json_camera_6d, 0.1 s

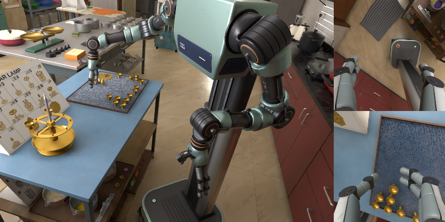R -438 -162 1316, -15 90 41, -6 -42 90, 45, tips 0 -32 146, 12 31 147, -12 31 147. L 88 230 788, -11 83 55, -43 -53 73, 126, tips 0 75 145, 12 -74 147, -12 -74 147. Base. Camera 1526, 10 -83 -55
{"right": {"position": [-0.438, -0.162, 1.316], "rotation": [-0.987, -0.110, -0.117, -0.060, -0.422, 0.904], "gripper": 0.045, "thumb": [0.000, -0.032, 0.146], "index": [0.012, 0.031, 0.147], "middle": [-0.012, 0.031, 0.147]}, "left": {"position": [0.088, 0.230, 0.788], "rotation": [-0.898, 0.156, -0.412, -0.427, -0.535, 0.729], "gripper": 0.126, "thumb": [0.000, 0.075, 0.145], "index": [0.012, -0.074, 0.147], "middle": [-0.012, -0.074, 0.147]}, "base": [0.000, 0.000, 0.000]}

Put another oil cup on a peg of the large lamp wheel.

{"right": {"position": [-0.421, -0.185, 1.374], "rotation": [-0.974, -0.220, 0.060, 0.156, -0.451, 0.878], "gripper": 0.045, "thumb": [0.000, -0.032, 0.146], "index": [0.012, 0.031, 0.147], "middle": [-0.012, 0.031, 0.147]}, "left": {"position": [0.088, 0.230, 0.787], "rotation": [-0.898, 0.155, -0.412, -0.427, -0.534, 0.729], "gripper": 0.126, "thumb": [0.000, 0.075, 0.145], "index": [0.012, -0.074, 0.147], "middle": [-0.012, -0.074, 0.147]}, "base": [0.000, 0.000, 0.000]}
